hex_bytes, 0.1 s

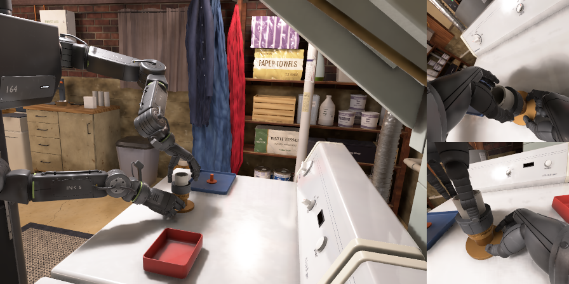R -101 407 835, 34 64 69, 90 -1 -44, 20, tips 15 16 104, 14 61 105, 5 37 62, -8 33 55, -18 32 50. L -82 328 863, 1 100 -1, -95 1 -31, 68, tips 13 1 104, 18 -79 106, 3 -79 106, -11 -75 103, -23 -76 91. Base. Camera 424, 1 23 97, 100 -3 0

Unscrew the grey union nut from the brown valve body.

886803748800800800A2A7F97E67FF7F08218018008008008008008008008008007BB7FE7B98088A98020298008008008017E87FE8008008008007F18027FF7F27F9800800800
